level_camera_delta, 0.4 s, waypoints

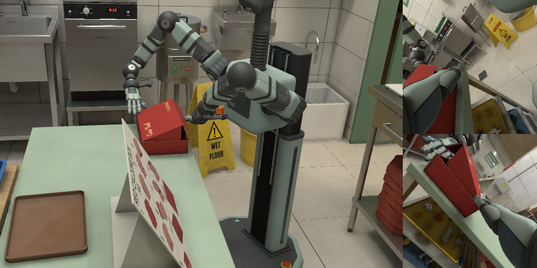R -234 793 1772, 4 96 -28, 18 -28 -94, 26, tips 47 87 63, 23 123 78, 4 129 86, -15 122 82. L 10 818 1666, -6 99 11, 45 13 -88, 24, tips 47 -87 63, 22 -121 81, 4 -126 89, -16 -122 80. Base. Camera 1674, 2 44 90, 100 -5 0

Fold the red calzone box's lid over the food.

R502506501503499501485t500500500i504485515m500500500r500500500 L496499499500497500499t501500500i500500500m500499498r492499497 B500500500
